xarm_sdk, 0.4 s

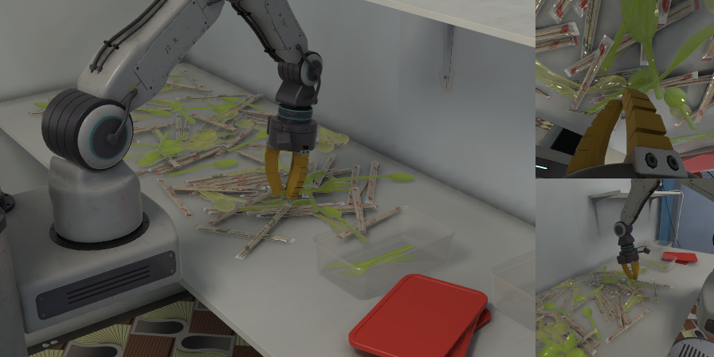R 465 80 41, -18 -4 -98, 84 -53 -13, 6. Camera -391 -1172 768, 50 76 -41, 83 -56 -3
arm.set_servo_cartesian([464.7, 80.3, 41.2, -172.2, 7.2, 58.9])
arm.set_gripper_position(50)

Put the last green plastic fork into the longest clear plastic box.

arm.set_servo_cartesian([465.0, 81.0, 66.3, -173.8, 6.1, 58.7])
arm.set_gripper_position(39)
